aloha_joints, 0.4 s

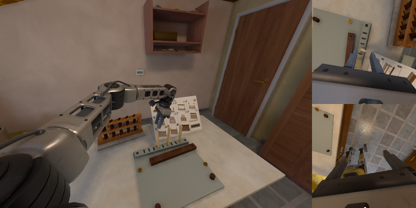R joints 123 58 -87 120 -59 107 -113, 320 -220 411, 0 0 -100, 0 -100 0, 110. L joints 96 41 -106 60 -84 99 166, 512 369 217, -25 16 -96, 53 85 0, 37. Torso joints 478. Base. Head 39 25. Camera 112 58 584, 70 57 -42, 63 -78 0
[1.681, 0.719, -1.849, 1.053, -1.473, 1.725, 2.893, 0.33, 2.140, 1.012, -1.523, 2.087, -1.029, 1.864, -1.976, 1.00, 0.478, 0.000, 0.000, 0.000, 0.681, 0.435]

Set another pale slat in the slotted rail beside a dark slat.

[1.637, 0.710, -1.852, 1.032, -1.477, 1.688, 2.885, 0.33, 2.140, 1.012, -1.523, 2.087, -1.028, 1.864, -1.976, 1.00, 0.478, 0.000, 0.000, 0.000, 0.680, 0.435]
